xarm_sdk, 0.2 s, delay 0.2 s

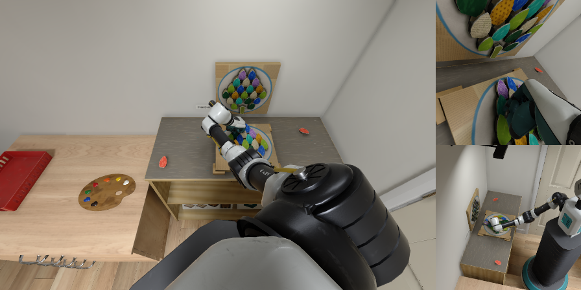R 471 -524 51, 0 0 -100, -17 -98 0, 0, tips 21 44 80, 17 47 124, 6 43 75, -10 40 66, -22 38 60. Base. Head -40 52. Camera 48 -53 746, 47 -39 -79, -64 -77 0
arm.set_servo_cartesian([471.0, -524.4, 50.8, -180.0, 0.1, -10.0])
arm.set_gripper_position(0)
arm.move_thumb(20.8, 43.9, 80.3)
arm.move_index(17.4, 47.3, 124.4)
arm.move_middle(6.1, 43.3, 74.6)
arm.move_ring(-10.1, 40.4, 66.0)
arm.move_little(-22.4, 38.4, 60.0)
base.move(0.0, 0.0, 0.0)
head.move(-40.1, 51.9)

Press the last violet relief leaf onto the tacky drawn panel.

arm.set_servo_cartesian([483.0, -568.4, 50.7, -180.0, 0.1, -10.0])
arm.move_thumb(21.4, 43.8, 80.4)
arm.move_index(17.3, 48.0, 124.3)
arm.move_middle(6.0, 43.1, 74.7)
arm.move_ring(-10.1, 40.4, 65.9)
arm.move_little(-22.4, 38.4, 59.9)
base.move(0.1, -0.1, 0.0)
head.move(-40.0, 51.9)
